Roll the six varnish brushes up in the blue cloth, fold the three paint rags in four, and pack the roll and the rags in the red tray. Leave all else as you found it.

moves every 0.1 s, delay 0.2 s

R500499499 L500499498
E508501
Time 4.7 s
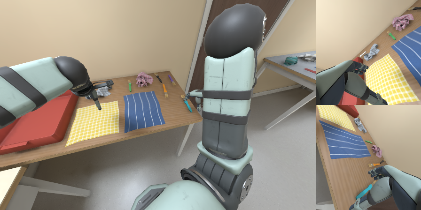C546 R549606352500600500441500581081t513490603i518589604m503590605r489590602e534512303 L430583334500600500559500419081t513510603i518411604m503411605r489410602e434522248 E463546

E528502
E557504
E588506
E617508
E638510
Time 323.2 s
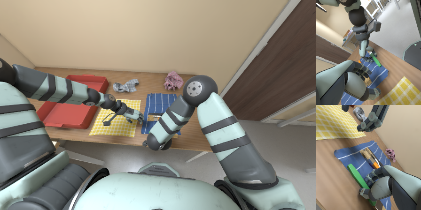C555 R504655304500600500503500600016t513526605i518556605m504554605r490552602e530554298 L469636314501600500400501505040t513487604i518434605m503435605r489434603e411532290 E505555

Rt500505498i500496499m500499499r500498499
Rt500512497i500493498m500497499r500497499
Rt501518495i499491497m500497498r500497499
Ri499491497m500496498r500498499
Rr500497499
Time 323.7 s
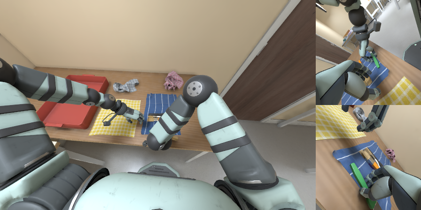C555 R504655304500600500503500600012t513527605i518554606m504550605r489548602e530554298 L469636314501600500400501505040t513487604i518434605m503435605r489434603e411532290 E505555

hold
hold
hold
hold
hold
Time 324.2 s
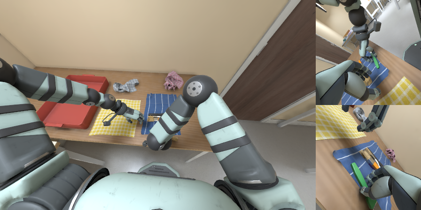C555 R504655304500600500503501600011t514528605i517554605m503550605r489547602e530554298 L469636314501600500400501505040t513487604i518434605m503435605r489434603e411532290 E505555

hold
R502493499
R502486500
R502484501501499500500
R501486502
R500488506
R499490510
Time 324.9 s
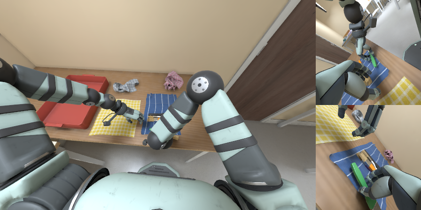C555 R505650305500600500503500600011t514528605i517554605m503550605r489547602e531550297 L469636314501600500400501505040t513487604i518434605m503435605r489434603e411532290 E505555

R498492515
R497493519
R497494521
R497495521
R498497520
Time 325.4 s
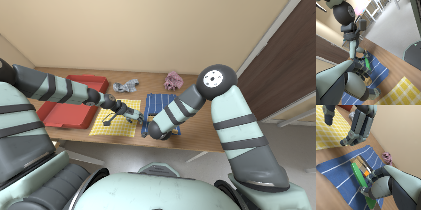C555 R503645313500600500503500600011t514528605i517554605m503550605r489547602e537545297 L468636314501600500400501505040t513487604i518434605m503435605r489434603e411532290 E505555

R499499519
R499501516e508506504
R500502515
R500503514
R500503512
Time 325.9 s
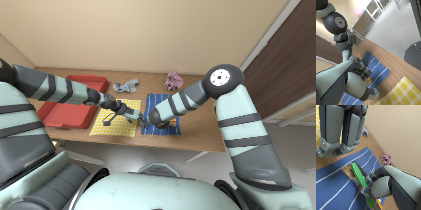C555 R502645324500600500503500600011t514528605i517554605m503550605r489547602e542546298 L468636314501600500400501505040t513487604i518434605m503435605r489434603e411532290 E505555

R500502506
R501500501
L501499499
hold
hold
R501500499501497500500
